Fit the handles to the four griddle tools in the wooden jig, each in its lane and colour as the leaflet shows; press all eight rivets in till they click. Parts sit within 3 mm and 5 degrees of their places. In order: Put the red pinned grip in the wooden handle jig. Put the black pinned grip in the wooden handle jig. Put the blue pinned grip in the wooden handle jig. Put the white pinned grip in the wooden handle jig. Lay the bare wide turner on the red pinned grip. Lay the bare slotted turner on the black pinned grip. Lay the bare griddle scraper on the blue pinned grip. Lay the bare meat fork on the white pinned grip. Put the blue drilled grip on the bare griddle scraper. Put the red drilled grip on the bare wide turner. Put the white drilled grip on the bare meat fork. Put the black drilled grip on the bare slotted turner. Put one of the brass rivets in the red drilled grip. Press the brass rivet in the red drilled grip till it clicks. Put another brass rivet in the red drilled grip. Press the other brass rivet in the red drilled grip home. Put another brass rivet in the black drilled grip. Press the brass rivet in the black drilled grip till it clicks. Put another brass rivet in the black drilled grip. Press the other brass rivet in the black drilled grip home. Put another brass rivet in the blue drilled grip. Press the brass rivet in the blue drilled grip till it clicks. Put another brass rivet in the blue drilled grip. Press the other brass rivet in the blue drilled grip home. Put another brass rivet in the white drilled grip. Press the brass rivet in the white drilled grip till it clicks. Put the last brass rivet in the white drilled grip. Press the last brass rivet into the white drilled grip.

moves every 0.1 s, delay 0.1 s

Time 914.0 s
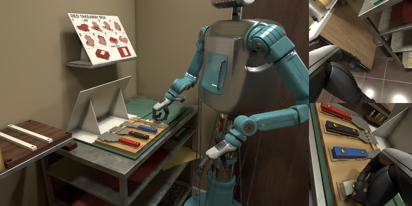C519 R508627541500600500402500482000t518538606i519551608m507544574e560582614 L558636440500600500597500526096t515512623i521394624m504394625e652570451

R501509502t500504500
R500507501t500501499i500498499
R500506500t500501499i500497499m500500498
R500507501t501506496i501493496m500500497
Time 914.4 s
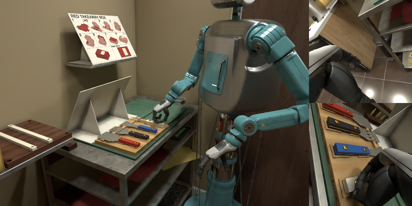C519 R508630542500600499402500482000t517540606i519552607m507544574e561582615 L558636440500600500597500526096t515512623i521394624m504394625e652570451

Rt502512493i503489493m500500497
Rt502514492i503488492m500500497
Rm500500497
Rm500500497
Rm500500497
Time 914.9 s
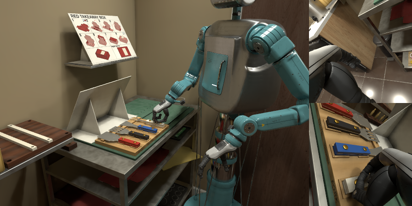C519 R508630542499600499402499482000t518541605i519551606m507544570e561582615 L558636440500600500597500526096t515512623i521394624m504394625e652570451

Rm500500497
R502504501m500500497
R502493502m500500497e496498503
R502481506t502512493i503488493
